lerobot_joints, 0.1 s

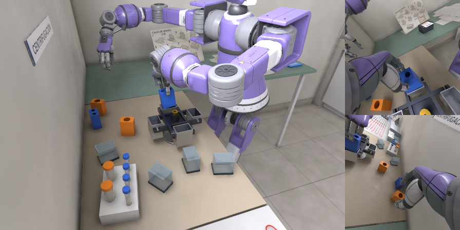R joints 97 86 -87 88 119 -66 -55, 410 -432 251, 0 0 -100, 64 77 0, 51, tips 15 14 124, 24 80 125, 7 80 126, -10 40 66. L joints 90 17 -90 108 97 -57 -15, 273 -124 201, -14 4 -99, 25 97 1, 35, tips 15 -21 124, 24 -71 125, 7 -71 125, -10 -42 56. Torso joints 526. Base. Camera 733 610 657, -46 -68 -56, -83 56 0
{"right_j1.pos": 96.9, "right_j2.pos": 86.3, "right_j3.pos": -86.7, "right_j4.pos": 88.1, "right_j5.pos": 119.3, "right_j6.pos": -66.0, "right_j7.pos": -54.9, "right_grip.pos": 53, "right_thumb_x.pos": 15.2, "right_thumb_y.pos": 13.5, "right_thumb_z.pos": 124.5, "right_index_x.pos": 23.8, "right_index_y.pos": 79.8, "right_index_z.pos": 125.5, "right_middle_x.pos": 6.5, "right_middle_y.pos": 79.7, "right_middle_z.pos": 125.5, "right_ring_x.pos": -9.9, "right_ring_y.pos": 40.3, "right_ring_z.pos": 66.0, "left_j1.pos": 90.3, "left_j2.pos": 16.7, "left_j3.pos": -89.7, "left_j4.pos": 108.0, "left_j5.pos": 97.1, "left_j6.pos": -56.8, "left_j7.pos": -15.2, "left_grip.pos": 37, "left_thumb_x.pos": 15.4, "left_thumb_y.pos": -20.7, "left_thumb_z.pos": 124.3, "left_index_x.pos": 24.0, "left_index_y.pos": -70.7, "left_index_z.pos": 125.2, "left_middle_x.pos": 6.7, "left_middle_y.pos": -71.0, "left_middle_z.pos": 125.3, "left_ring_x.pos": -10.3, "left_ring_y.pos": -42.4, "left_ring_z.pos": 55.9, "t1.pos": 525.9, "forward.pos": 0.0, "left.pos": 0.0, "turn_left.pos": 0.0}

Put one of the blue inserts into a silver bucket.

{"right_j1.pos": 96.9, "right_j2.pos": 86.3, "right_j3.pos": -86.7, "right_j4.pos": 88.1, "right_j5.pos": 119.3, "right_j6.pos": -66.0, "right_j7.pos": -54.9, "right_grip.pos": 54, "right_thumb_x.pos": 15.2, "right_thumb_y.pos": 12.8, "right_thumb_z.pos": 123.7, "right_index_x.pos": 23.8, "right_index_y.pos": 79.9, "right_index_z.pos": 125.5, "right_middle_x.pos": 6.5, "right_middle_y.pos": 79.9, "right_middle_z.pos": 125.6, "right_ring_x.pos": -9.9, "right_ring_y.pos": 40.3, "right_ring_z.pos": 66.1, "left_j1.pos": 90.5, "left_j2.pos": 17.1, "left_j3.pos": -90.4, "left_j4.pos": 109.7, "left_j5.pos": 94.2, "left_j6.pos": -55.5, "left_j7.pos": -14.1, "left_grip.pos": 21, "left_thumb_x.pos": 17.2, "left_thumb_y.pos": -40.0, "left_thumb_z.pos": 119.4, "left_index_x.pos": 22.8, "left_index_y.pos": -60.7, "left_index_z.pos": 123.0, "left_middle_x.pos": 6.3, "left_middle_y.pos": -60.9, "left_middle_z.pos": 122.2, "left_ring_x.pos": -10.3, "left_ring_y.pos": -42.1, "left_ring_z.pos": 56.5, "t1.pos": 526.0, "forward.pos": -0.1, "left.pos": 0.0, "turn_left.pos": 0.0}
